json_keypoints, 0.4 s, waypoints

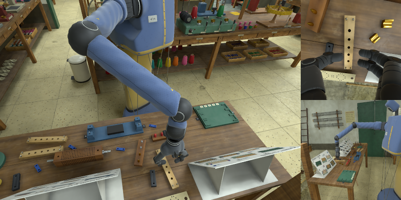R 846 -466 84, 0 0 -100, 30 95 0, 39, tips 0 -32 159, 15 30 160, -15 30 160. Base. Camera 1098 -800 880, -57 45 -68, 60 80 2
{"arm": {"points": [845.6, -466.1, 203.7, 837.3, -494.1, 83.6, 855.0, -438.1, 83.7], "thumb": [0.0, -31.7, 158.7], "index": [15.2, 29.5, 160.0], "middle": [-15.2, 29.5, 160.0]}, "base": [0.0, 0.0, 0.000]}

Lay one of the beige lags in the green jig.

{"arm": {"points": [838.0, -471.4, 137.2, 831.4, -500.3, 17.2, 848.3, -443.4, 17.2], "thumb": [0.0, -32.3, 158.5], "index": [15.2, 29.8, 160.1], "middle": [-15.2, 29.8, 160.1]}, "base": [-0.1, 0.1, 0.000]}
